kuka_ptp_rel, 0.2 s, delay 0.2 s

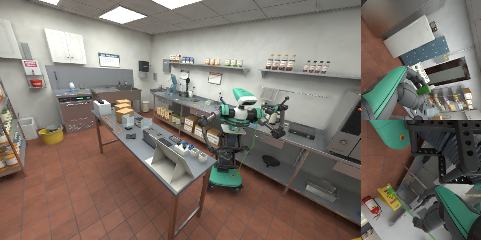R joints 68 57 -129 93 -160 -46 98, 337 -117 743, 63 77 -10, -76 57 -32, 38, tips 15 21 124, 24 73 125, 6 73 126, -10 40 66, -21 39 60. L joints 70 26 -14 115 85 -73 110, 419 16 1410, -20 -97 10, -92 22 31, 16, tips 16 -29 124, 25 -59 125, 5 -61 126, -11 -43 56, -22 -42 51. Torso joints 274. Base. Camera 1576 -694 1679, -92 -1 -38, -5 99 9

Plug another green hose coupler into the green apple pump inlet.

R: PTP_REL {A1 -1.12, A2 -3.35, A3 -0.33, A4 -3.64, A5 0.76, A6 -5.22, A7 3.88}
L: PTP_REL {A1 6.23, A2 -1.57, A3 -0.46, A4 -6.39, A5 2.30, A6 -2.55, A7 -1.03}
L: GRIP(0.8)
